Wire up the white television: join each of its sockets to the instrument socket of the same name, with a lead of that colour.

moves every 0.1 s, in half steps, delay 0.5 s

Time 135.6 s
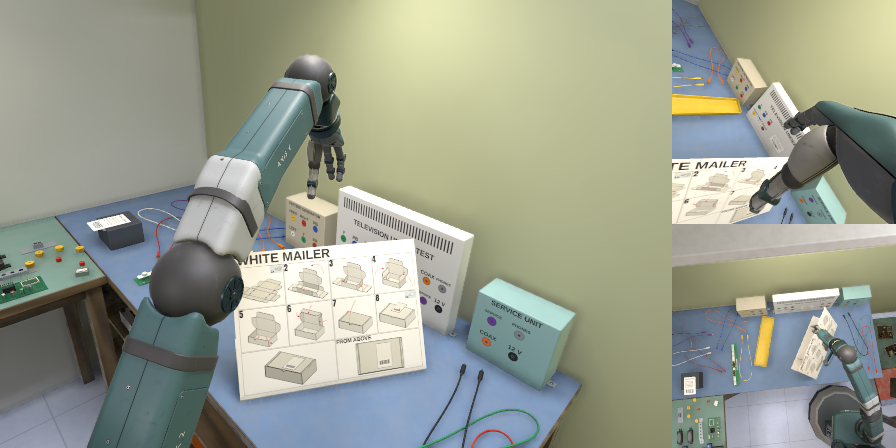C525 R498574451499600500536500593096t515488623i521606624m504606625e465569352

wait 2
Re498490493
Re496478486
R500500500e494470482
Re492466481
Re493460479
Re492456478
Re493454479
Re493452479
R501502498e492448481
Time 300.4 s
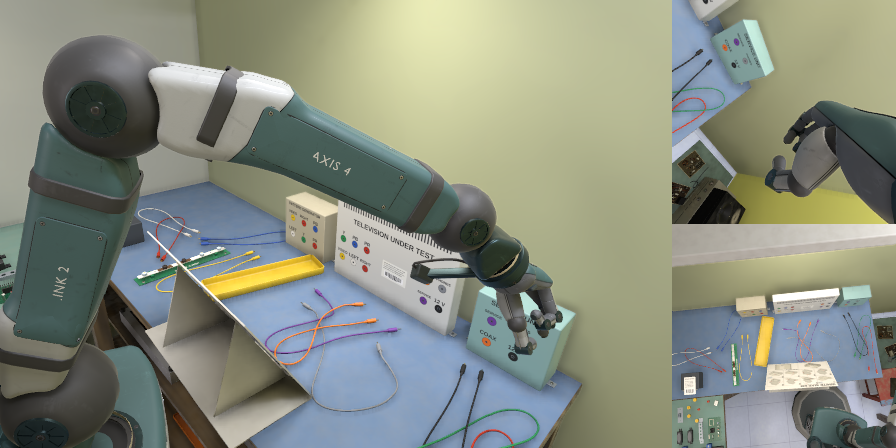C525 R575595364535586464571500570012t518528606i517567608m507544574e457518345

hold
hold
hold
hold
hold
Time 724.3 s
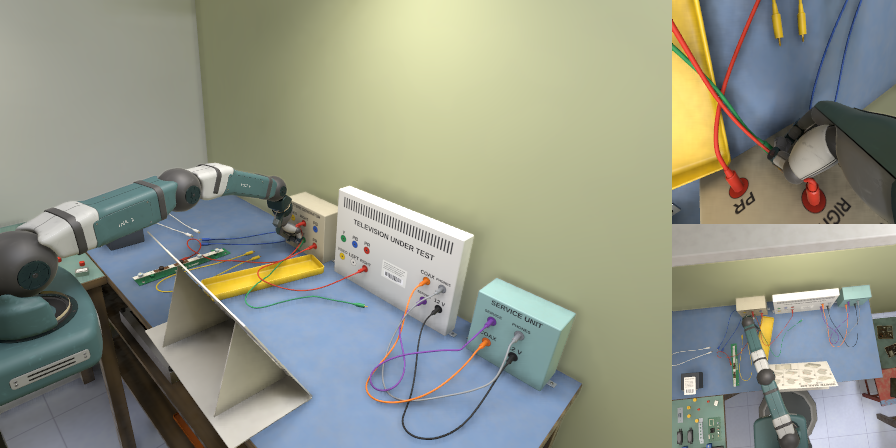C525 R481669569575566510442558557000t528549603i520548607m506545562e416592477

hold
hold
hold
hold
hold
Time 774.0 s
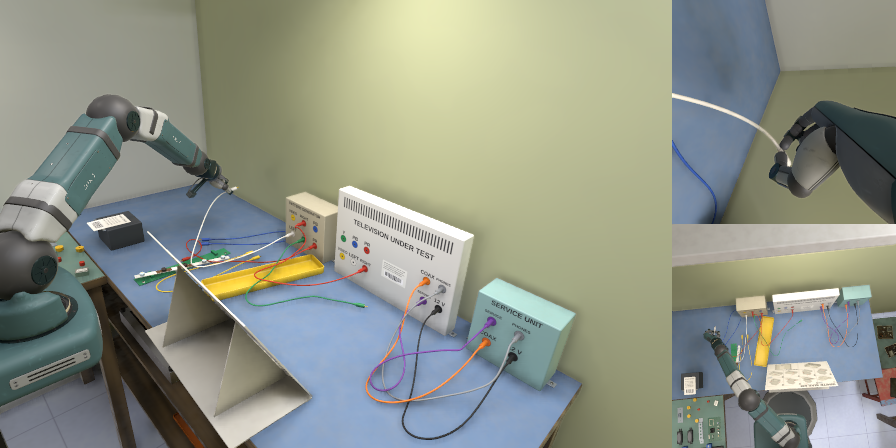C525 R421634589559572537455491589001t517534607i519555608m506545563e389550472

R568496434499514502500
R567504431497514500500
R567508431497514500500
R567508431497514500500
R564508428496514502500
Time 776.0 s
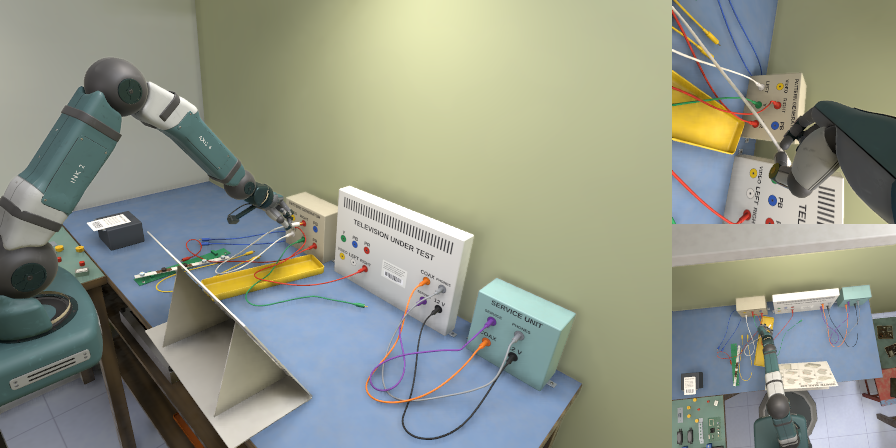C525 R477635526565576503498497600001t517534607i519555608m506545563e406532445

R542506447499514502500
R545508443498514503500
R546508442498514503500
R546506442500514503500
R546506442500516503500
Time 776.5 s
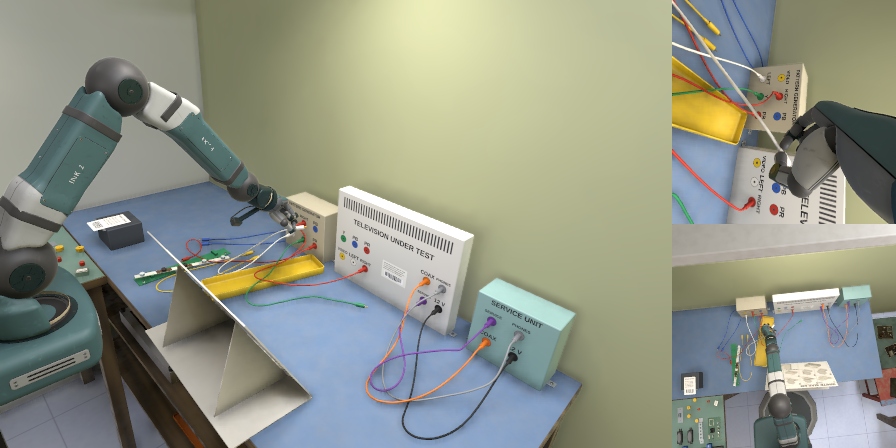C525 R482635519564577499504498600001t517534607i519555608m506545563e408532443

R545506443499514504500
R547506443498514503500
R547506443499514502500
R545506443500514503500
R541506448500514503500
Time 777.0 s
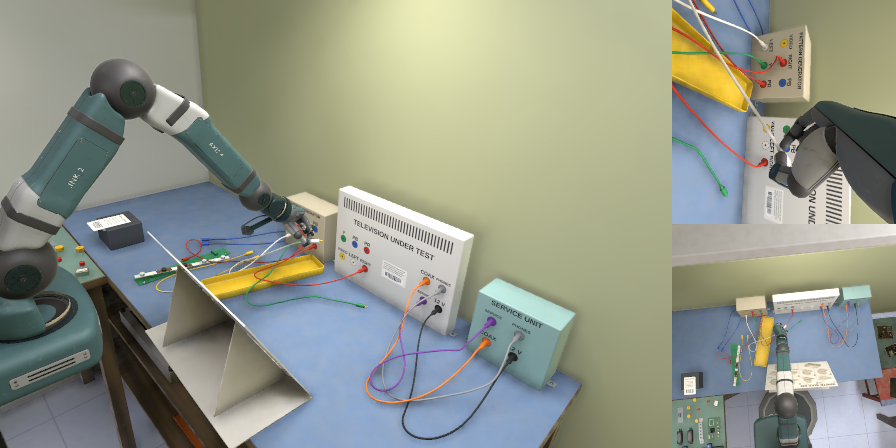C525 R494637504561579490518499598001t518534607i519555608m506545563e413532439

R535506456499512502500
R521502473
R507500491500502500500
hold
hold
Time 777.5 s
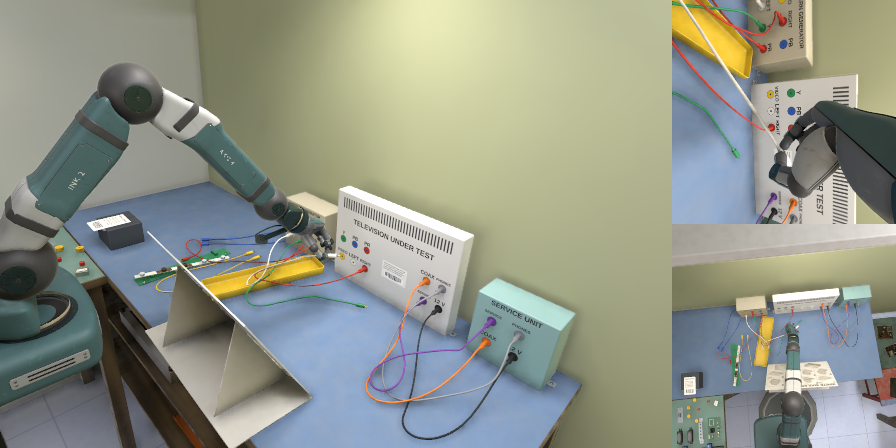C525 R505639489556581482530500595001t518534607i519555608m506545563e418533435

hold
hold
R500500497
hold
hold
hold
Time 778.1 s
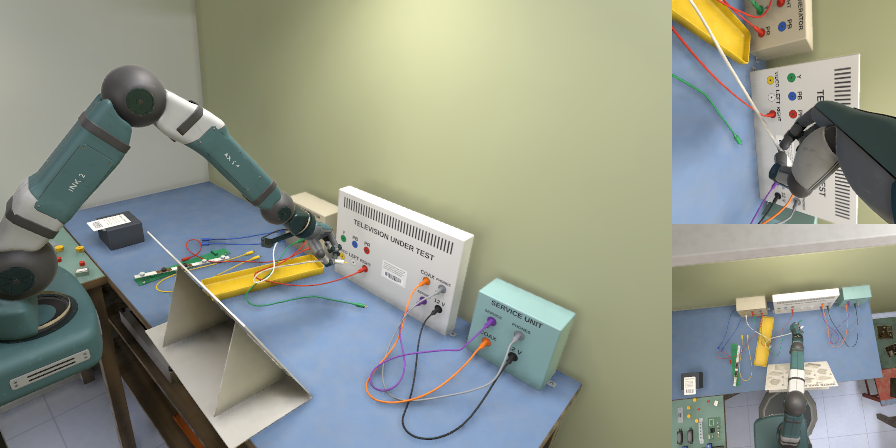C525 R508640486555581480533500594001t518534607i519555608m506545563e419534434

R501530498t502505498
R501560496500500497500t502504498i501495497
R502580494498498496500t501504498
R501586493498498496500i500496497m500500501
R499588494498498496500m500500502
R499588494t500503499i501497498
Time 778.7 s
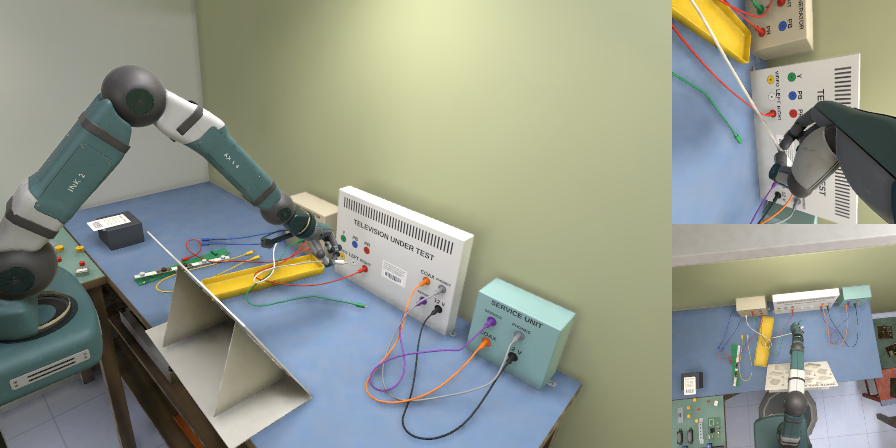C525 R508642485556581480533500594001t518534607i519555608m506545563e420535434

R501580496500500497500m500500502
R500568497500498497500
R498550499i500497498
R498536499
R500526500501500498500t500503498m500500501
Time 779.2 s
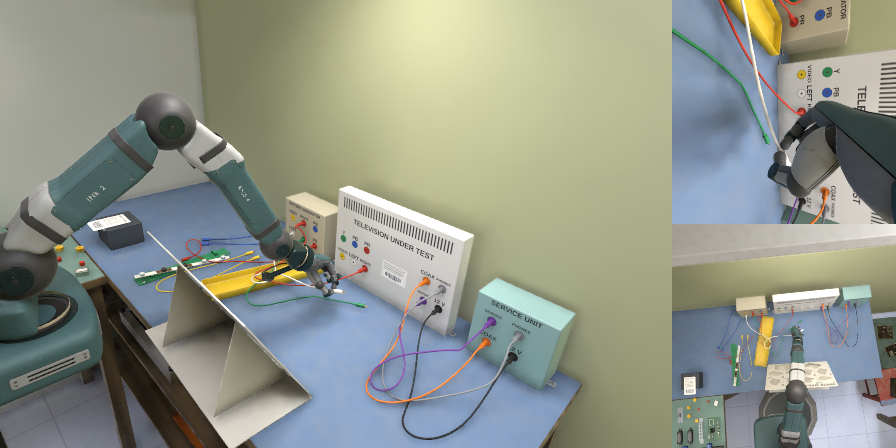C525 R508665483558579480532501595001t519534607i519555608m506544564e431548440

R500520500
R500510500
hold
hold
R500502500t500502499i500497499
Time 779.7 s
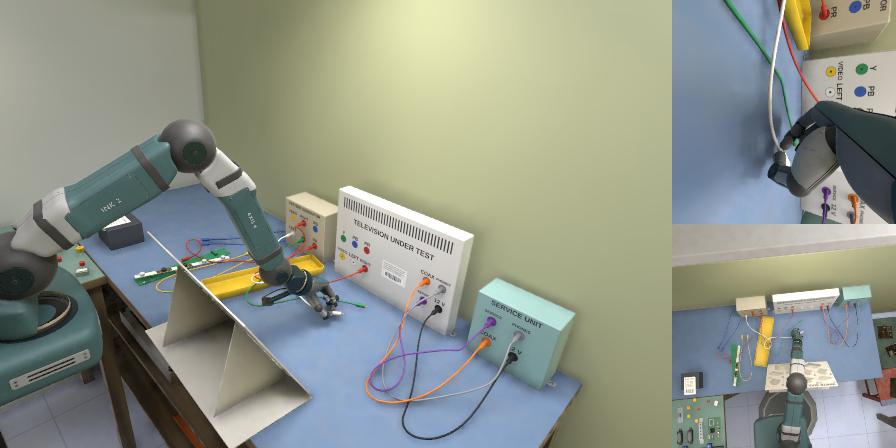C525 R508679483560578480531500595001t519534607i519555608m506544566e436557443

R500504500t500501500i500499500
Rt500499500i500501500
Rt501496500i500503499
Rt500494501i499506500
Rt500491501i499512500m500500502
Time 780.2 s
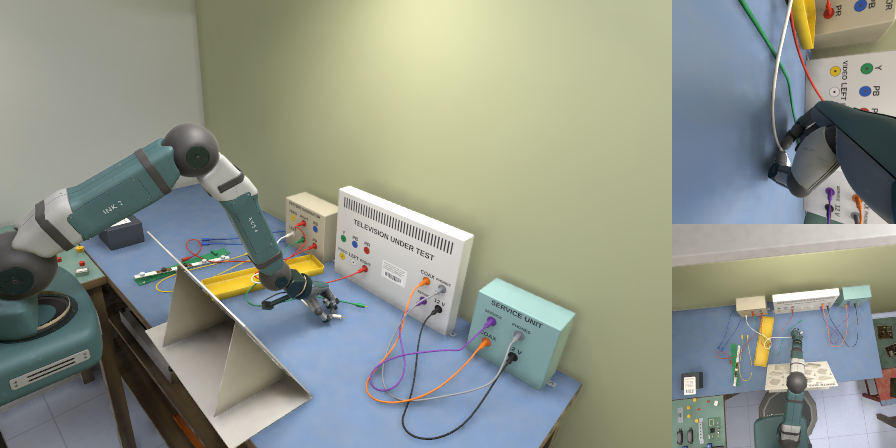C525 R508680483560578480531500595001t518534606i519555608m506544566e437558444

Rt499491502i498512500
Rt500492501i499510500m500500506
Rt500495500i500502500
Ri500498500m500499505
Ri500496500
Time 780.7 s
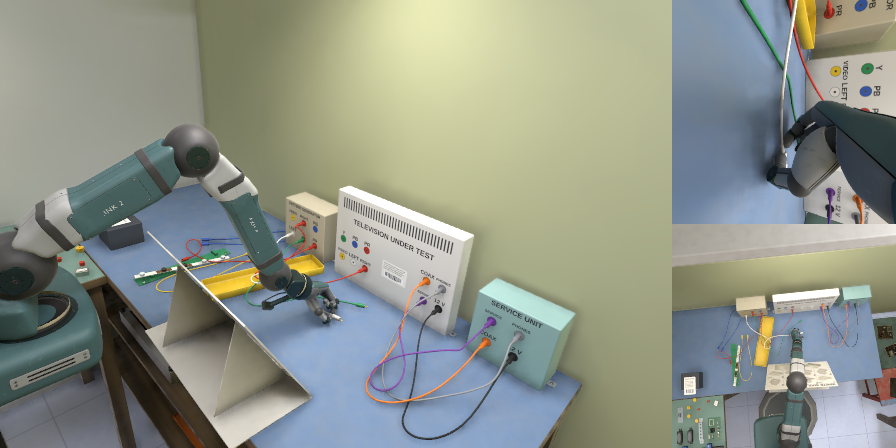C525 R508680483560578480531500595009t518529606i518561607m506544567e437559444

Rt500503500
R502500497t500504500
R506500492500502500500t500504500
R507500491i500497499
R506500492500502500500t500505498i501494498m500500497
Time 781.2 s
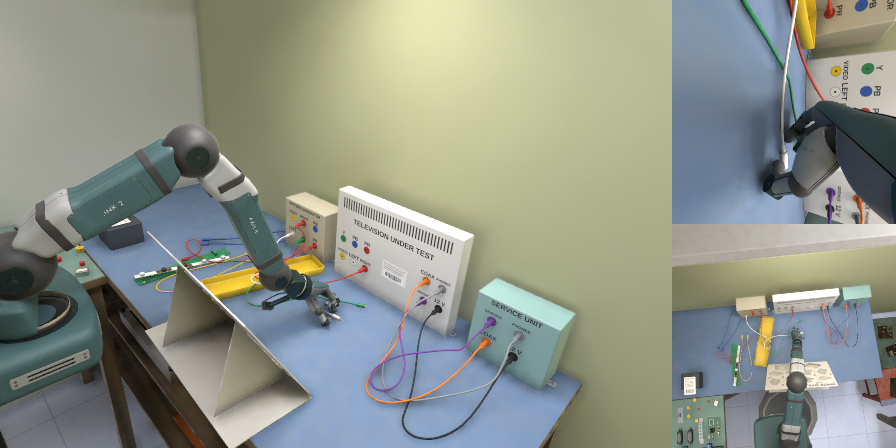C525 R509680483560578480531500595018t517522606i517567607m506543574e437559444

R505500494
Rt500500501i499503501m500500501
Ri499505502
hold
hold
hold
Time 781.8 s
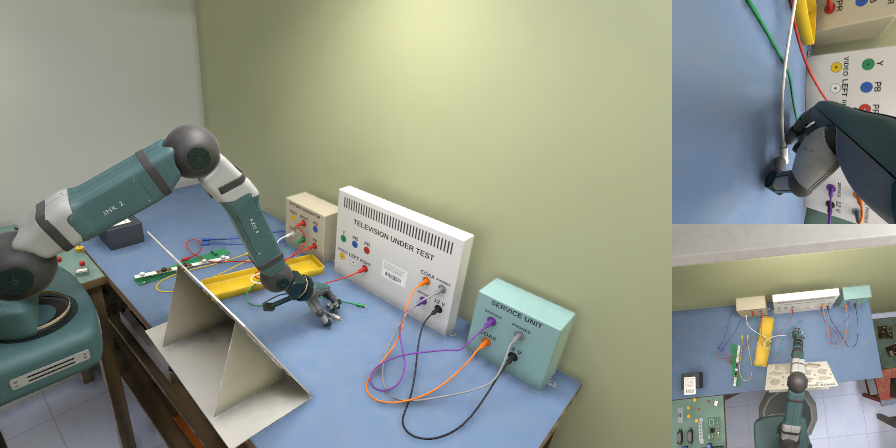C525 R510680481559578479533500594010t517528605i518562606m506543572e437559443

Rt501500500
Rt501505500i501495500
R500502500
R500504500
R502504504i500495500
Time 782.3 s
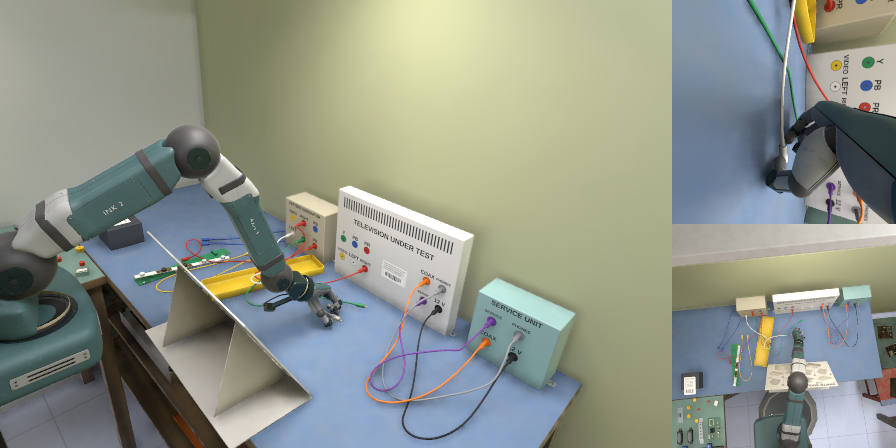C525 R510680481559578479533500594012t517528606i517566608m506543574e437559443

R503504505
Rt500502500i500496500
Rt500503500i500496500
Ri500496500
Rt501500499i500499499
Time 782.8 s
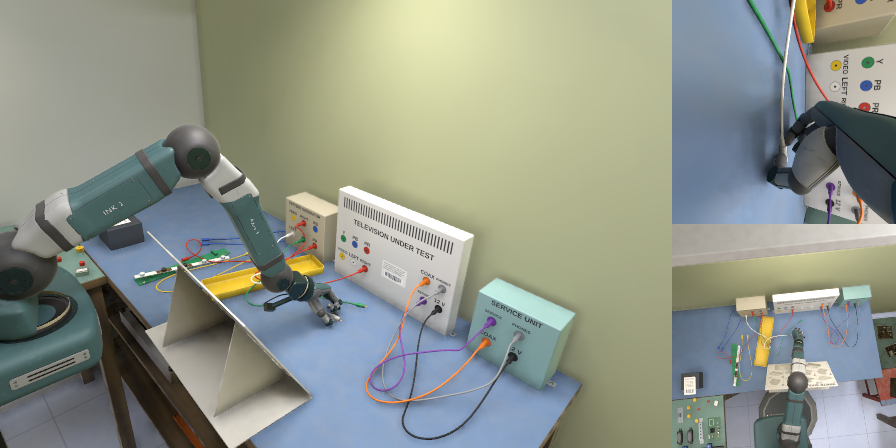C525 R510680481560578479533500594005t517532606i518561607m506543574e437559443

Rt501504497i501495497m500500498
R501502498t502509495i502492495m500500497
R500488500t502510495i502491496m500500497
R500470500t502511495i502490496m500500497
R500446503497498500500t501507497i501494498m500500497
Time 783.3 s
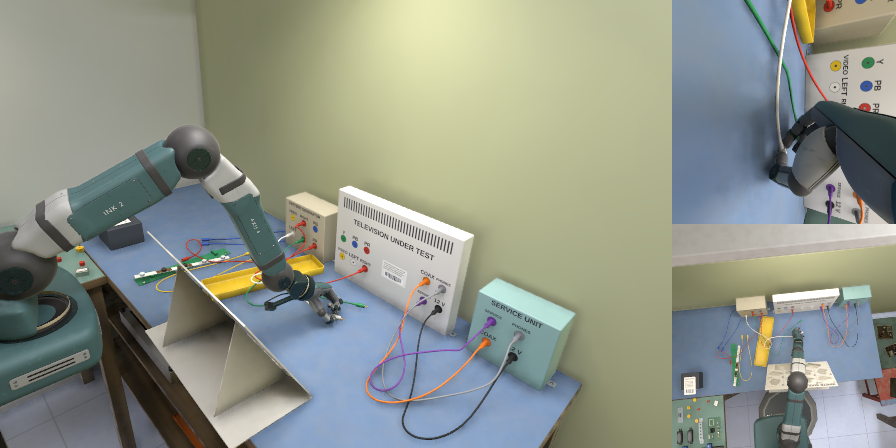C525 R510680482559578480533500594001t517534606i518557607m507543574e437559443

R501426506493494499500t500504498i499496499m500500497
R499416512487488500500m500500497
R498420519483484499500m500500497
R499442524480480500500i501496498m500500497
R499468527477478500500
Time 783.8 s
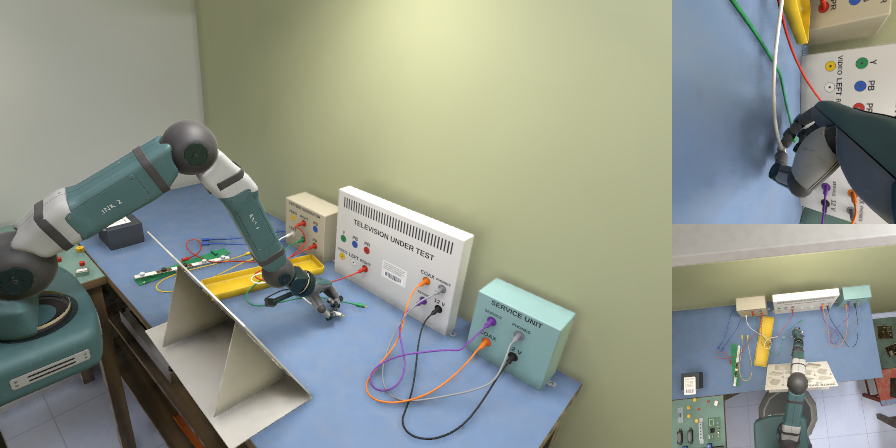C525 R510674482559578479532501595000t518535606i521556607m507543570e435554442

R499488527476476501500t501505498m500501497
R498498529474474500500t501506497i500495497
R496502530476472499500
R498504529477474500500
R498504529477474500500
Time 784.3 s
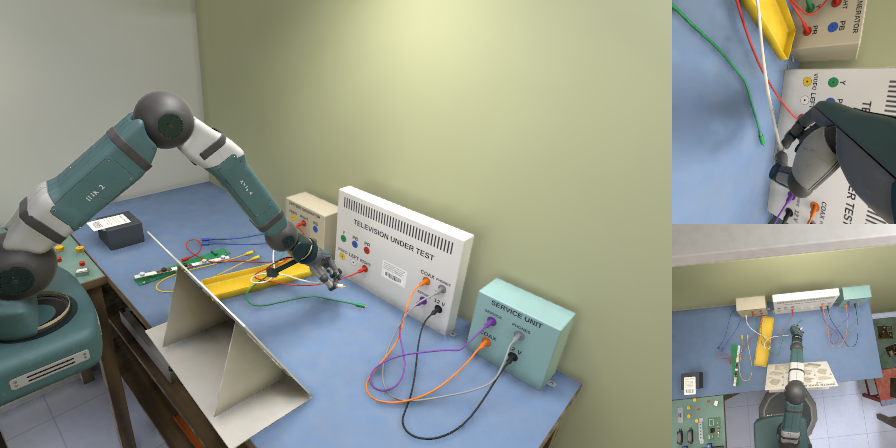C525 R510657487564574477517516597000t517534606i519556608m507543565e427544440

R496504530477472500500
R496504530477472500500
R498504529479472501500t501507497i501494497m500501500
R498502529480472500500t501506498i501495498
R498502529480470500500t501507497i501494497
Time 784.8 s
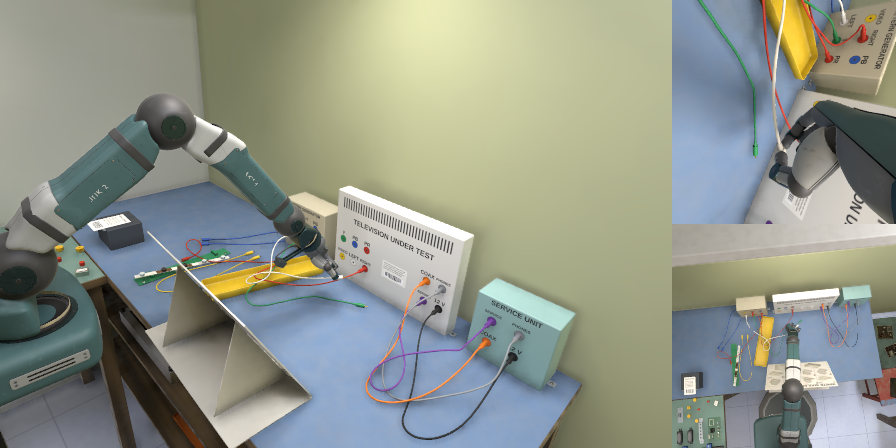C525 R510657495570568477492538592001t517534606i519556608m507544563e427546444

R495502529480470500500t501506497i501495497
R495504529480470502500
R498504529480470502500
R500502528482470501500t501507497i501494497
R502506530484472500500t501508496i501493496
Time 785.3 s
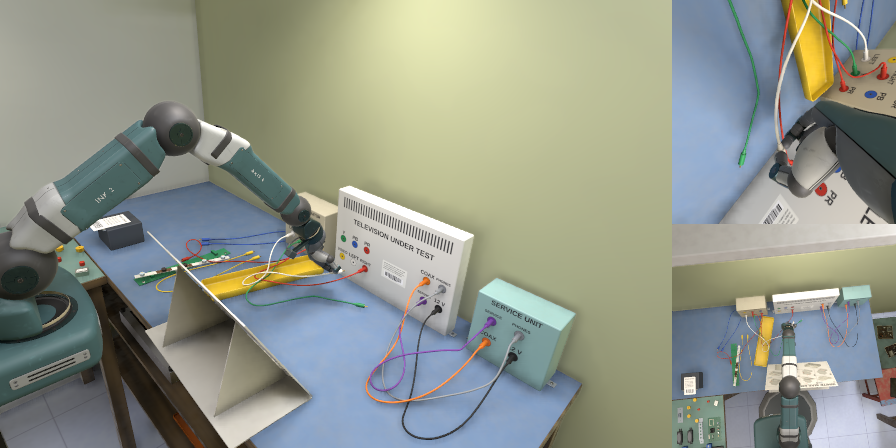C525 R510657503575564484469556577001t517535607i519556608m507545563e428551448

R505510532486474502500t501507497i501494497
R516518535490482503500
R528524535494492501500
R531522532t501508496i501493496
R526516525501498498500t501509495i502492495
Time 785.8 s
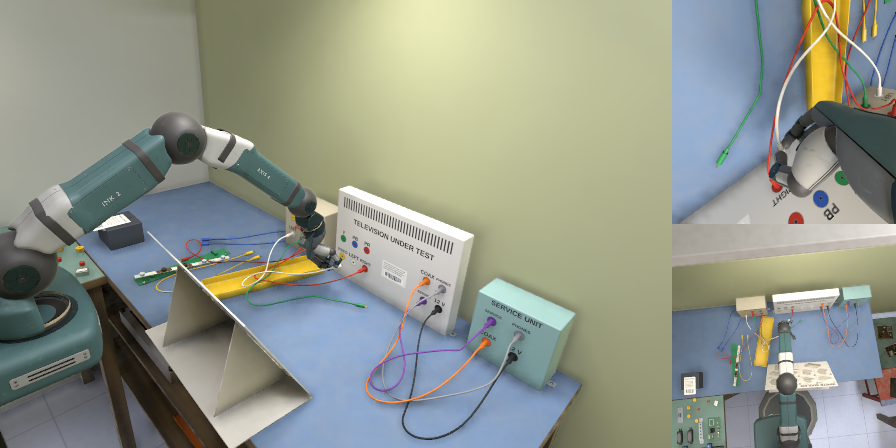C525 R509658511578563494450567554001t518535607i519556608m507545563e429557453

R514508514t501508496i501493496
Rt501506497i501495497m500500499
hold
hold
R500500503502498497500
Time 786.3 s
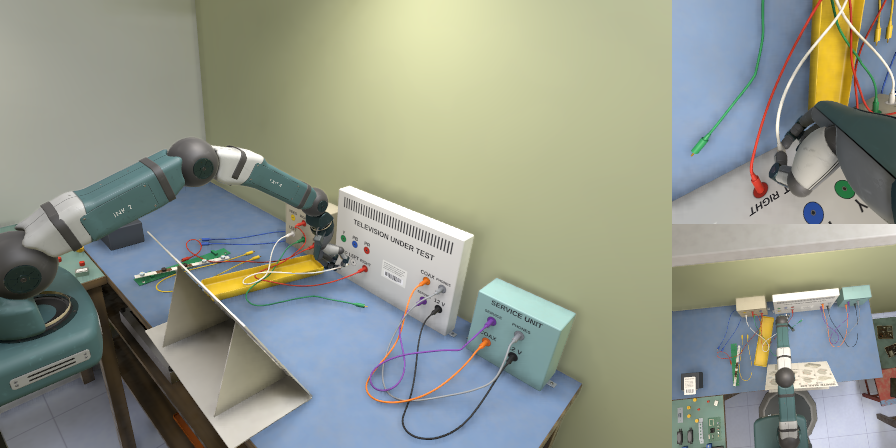C525 R516664520578563498445570546001t518535607i519556608m507545563e433571458

R503500505505498494500
R505498507506496492500
R505500507505496491500
R505502507
R505504507
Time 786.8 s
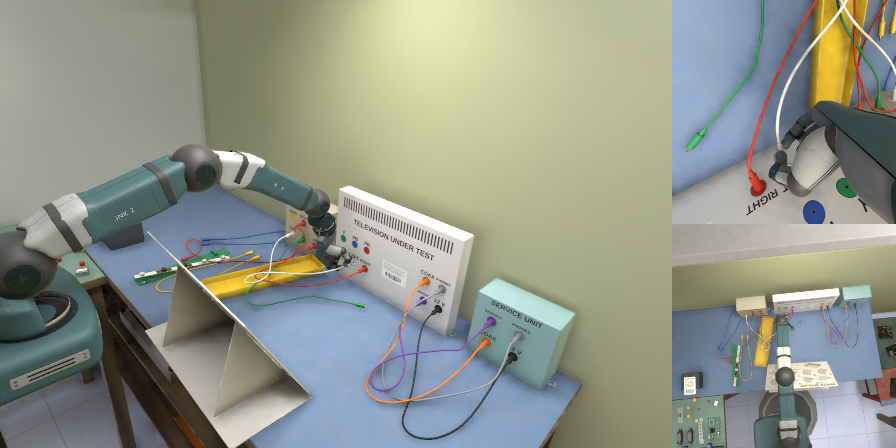C525 R516664521578562499445570546001t518535607i519556608m507545562e433571458

R505506507
R503504505501500498500
R503502505
R505500504
R506500505t499507496i501494497
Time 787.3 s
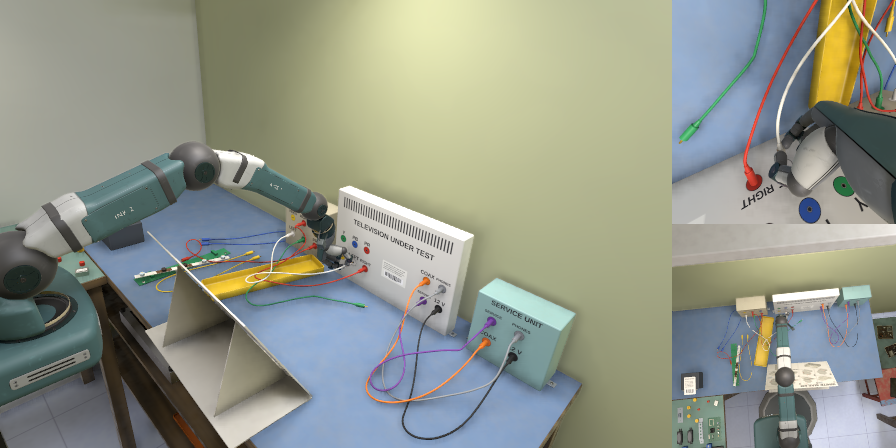C525 R518664523582558503448571547001t518535607i519556608m507545562e433572458

R506498505t499509496i501493497
Rt499510495i501492496
R503500502t500511494i502491495
Rt500512494i502490495
Rt500513493i502489494
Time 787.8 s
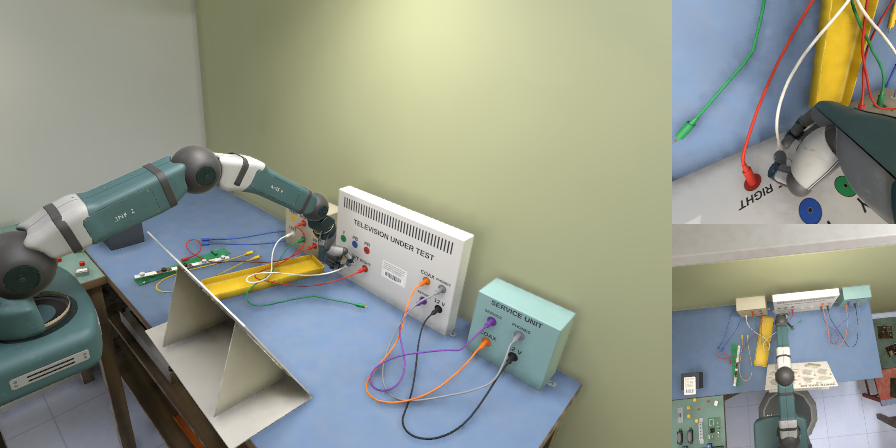C525 R519664524582557503448571547001t519534607i519556607m507545562e433573459

hold
hold
hold
hold
R503502502
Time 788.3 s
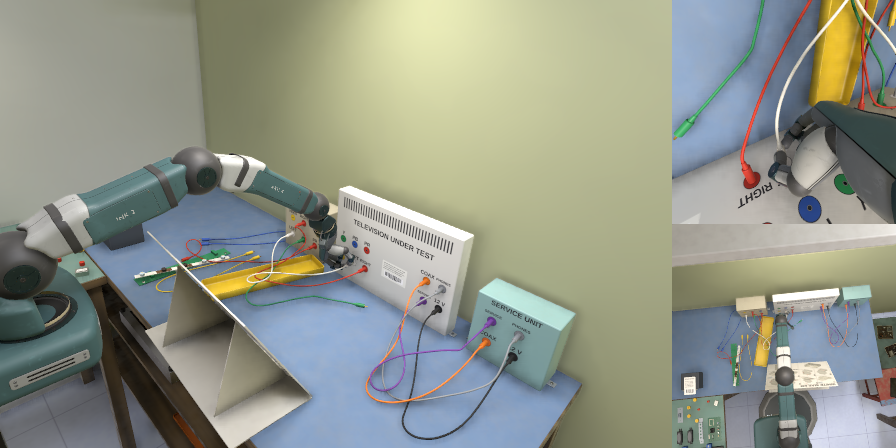C525 R519664524582557503448571548001t519535607i520556607m507545562e433573459

R505502504t501517490i500486491m500500501
R505502507t501518489i500485490
R508502509t502519489
R511500509
R509500507
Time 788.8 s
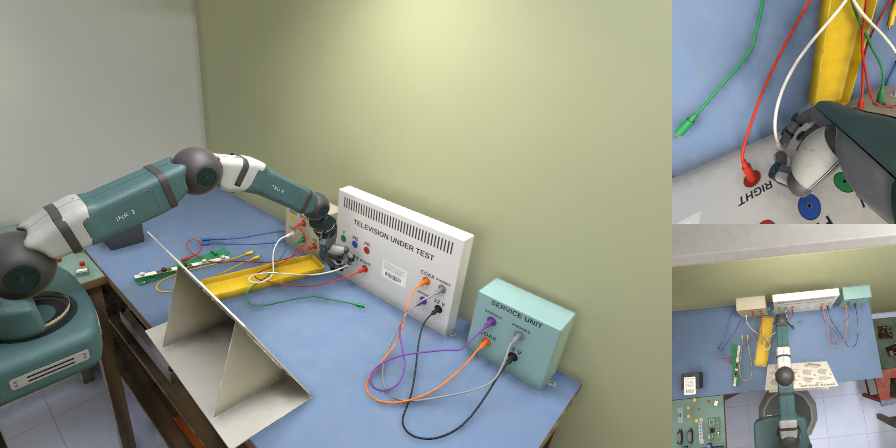C525 R519664524582557503449571548000t518535607i522555607m507545562e433574459

hold
hold
R505502504
hold
hold
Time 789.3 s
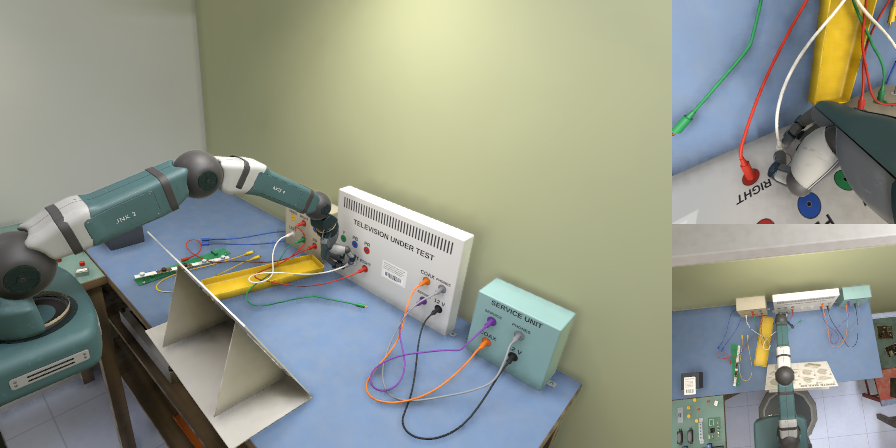C525 R520664525582557503448571547001t519535607i520555608m507545563e434576459

hold
hold
hold
R502502501t500517490i502486490
R500502500t500508496i501493496
Rt500499500i500501500
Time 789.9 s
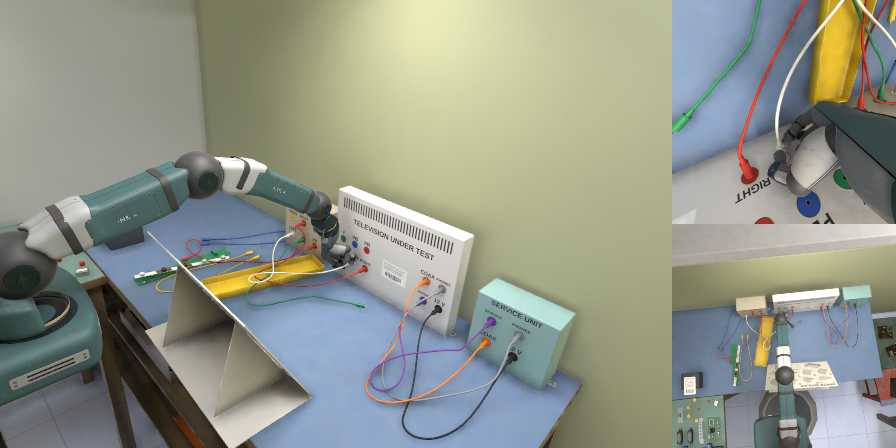C525 R521664525582557503448571548001t519535607i519555608m507545563e434576459

R498500499t500497500i500503500
R491496498t500495501i499505500
R484490498499498502500t499492500i499511500m500499504
R478484498t498494500i498509500m500498507
R477482500500498500500t499498499i499505500m500498508
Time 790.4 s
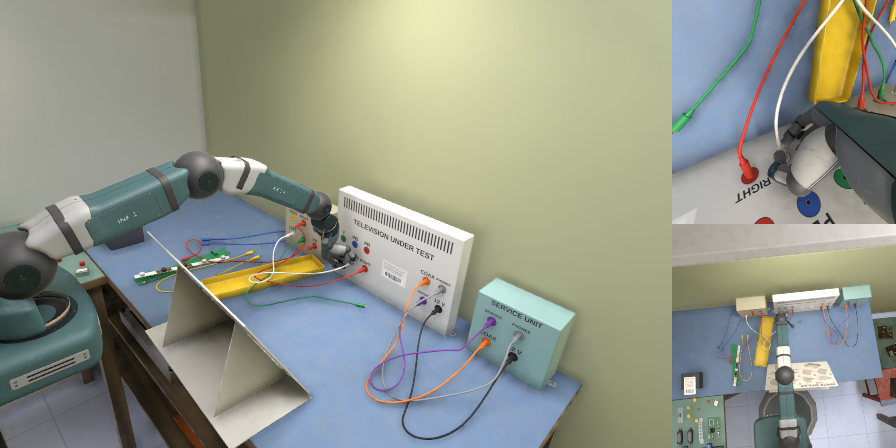C525 R520664525582557503448571548001t519534607i520555608m507545563e434576459

R480486500500498500500i499501500m500500506
R483488499500498500500t500501500m500500504
R490492500t499501500
Rm500500502
hold
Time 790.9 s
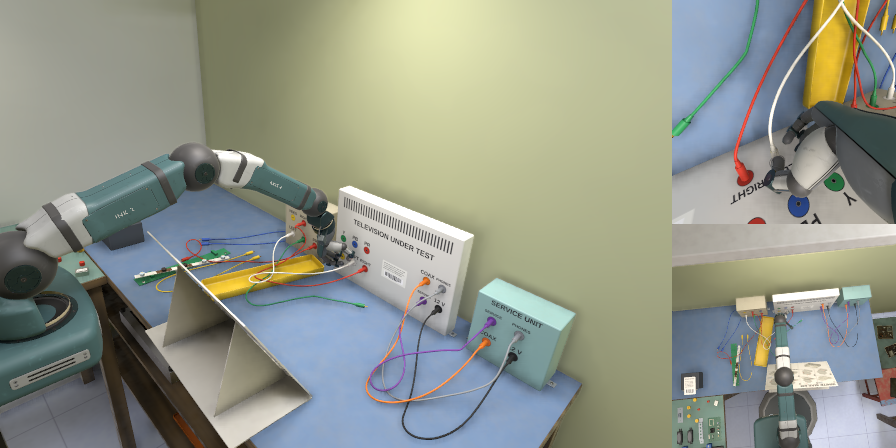C525 R516661525582558504447571547014t518526607i518566608m507543569e431570459

hold
R487480490
R472462480
R460452483503506502500
R452454493508514506500
R447468509514522508500
